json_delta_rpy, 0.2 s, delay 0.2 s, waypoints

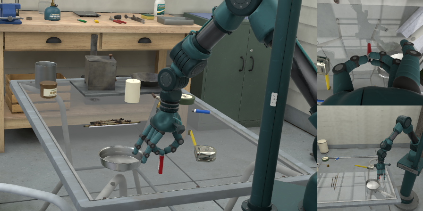R 185 534 71, -3 5 -100, -73 68 6, 4, tips 0 -15 128, 35 78 145, 12 6 130, -12 9 131, -35 78 145. Camera -1286 6 703, 90 34 -29, 37 -92 8

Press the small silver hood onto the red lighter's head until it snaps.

{"arm": {"position": {"x": -0.3, "y": -0.1, "z": 0.5}, "rotation": {"roll": -0.2, "pitch": -0.4, "yaw": 0.0}, "grip": 0.06, "thumb": {"thumb_x": 0.0, "thumb_y": -2.3, "thumb_z": 0.2}, "index": {"index_x": 0.0, "index_y": 0.1, "index_z": -0.1}, "middle": {"middle_x": 0.0, "middle_y": 2.3, "middle_z": 0.2}, "ring": {"ring_x": 0.0, "ring_y": 1.0, "ring_z": 0.0}, "little": {"little_x": 0.0, "little_y": -0.1, "little_z": 0.1}}}
